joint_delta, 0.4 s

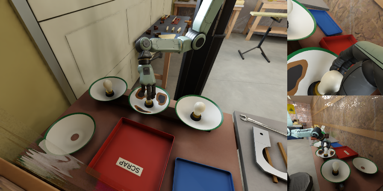R joints 48 10 91 35 -88 -71, 485 -262 953, 0 0 -100, 90 43 0, 48, tips 20 21 149, 32 88 150, 8 88 150, -14 52 68. Torso joints 838. Base. Camera 1023 -114 1460, -69 -23 -69, -32 95 -1

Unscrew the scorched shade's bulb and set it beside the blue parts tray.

R481631313502309150485t500513498i498492498m500492498r500499501 B500500500
